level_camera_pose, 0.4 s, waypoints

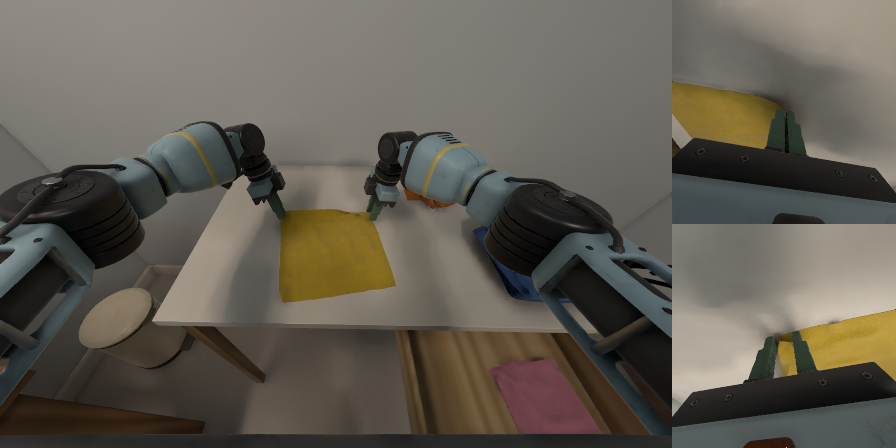R 106 450 483, -17 98 2, 12 4 -99, 24. L -155 432 460, 26 96 -11, 1 11 99, 2. Base. Head 0 46. Camera 1292, 0 72 70, 100 0 0
R526612371483598502512504401024 L461608365526596489501511599002 B500500500 E500500

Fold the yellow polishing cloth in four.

R526611371483598502512504401026 L461608365526596489502511599000 E496502
